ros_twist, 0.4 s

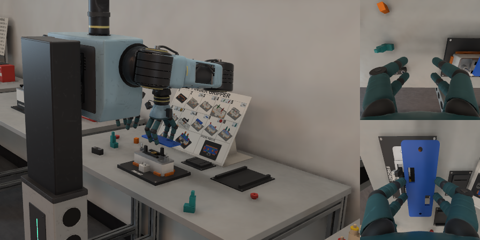R 368 85 942, 0 0 -100, 100 1 0, 52, tips 18 -33 131, 19 35 131, -19 35 131, -19 -34 131. L 363 298 953, 0 -1 -100, 1 -100 1, 46, tips 18 31 131, 19 -31 132, -19 -31 132, -19 31 131. Base. Camera -663 -1141 1422, 66 71 -25, 74 -67 4

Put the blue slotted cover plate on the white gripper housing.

right_twist: {linear: {x: 0.001, y: 0.000, z: -0.001}, angular: {x: 0.00, y: 0.00, z: 0.00}}
right_gripper: {position: 0.037}
right_thumb: {thumb_x: 0.000, thumb_y: 0.000, thumb_z: 0.000}
right_index: {index_x: 0.000, index_y: 0.000, index_z: 0.000}
right_middle: {middle_x: 0.000, middle_y: 0.000, middle_z: 0.000}
right_ring: {ring_x: 0.000, ring_y: 0.000, ring_z: 0.000}
left_twist: {linear: {x: 0.000, y: -0.001, z: 0.000}, angular: {x: 0.00, y: 0.00, z: 0.00}}
left_gripper: {position: 0.045}
left_thumb: {thumb_x: 0.000, thumb_y: 0.000, thumb_z: 0.000}
left_index: {index_x: 0.000, index_y: 0.000, index_z: 0.000}
left_middle: {middle_x: 0.000, middle_y: 0.000, middle_z: 0.000}
left_ring: {ring_x: 0.000, ring_y: 0.000, ring_z: 0.000}
cmd_vel: {linear: {x: 0.000, y: 0.000}, angular: {z: 0.000}}
